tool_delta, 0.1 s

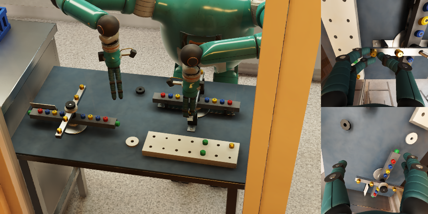R -202 1151 1437, 0 100 0, 15 0 -99, 126, tips 0 -75 145, 12 74 147, -12 73 147. L 63 1205 1334, 0 100 0, 26 0 96, 9, tips 0 15 145, 12 -18 147, -12 -4 143. Base. Camera 1303, -2 66 75, 100 4 0

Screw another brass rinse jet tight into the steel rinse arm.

R500500500t500500500i500500500m500500500 L501500500500500500512t500505500i500500499m500484503 B500500500
